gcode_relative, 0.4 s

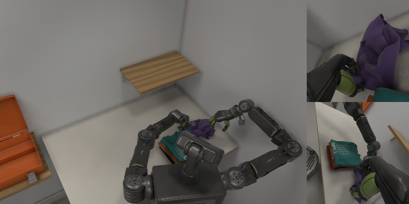R 412 -290 224, 0 -1 -100, 34 94 -1, 46, tips 14 17 125, 21 77 125, 4 77 125, -13 78 122, -28 80 109. L 614 -155 15, 0 -1 -100, -79 61 0, 33, tips 15 -24 123, 21 -72 125, 4 -74 124, -13 -71 122, -27 -73 110. Base. Camera -563 269 1429, 71 -13 -70, -13 -99 5

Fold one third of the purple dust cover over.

T2 G91 G1 X0.4 Y0.6 Z0.3 A0.0 B0.0 C0.0 S9.9
T2 M100 (thumb) 0.5 -5.1 -0.6
T2 M100 (index) 0.0 4.8 -0.5
T2 M100 (middle) 0.0 4.2 -0.1
T2 M100 (ring) 0.0 4.6 0.0
T2 M100 (little) -0.1 4.6 0.0
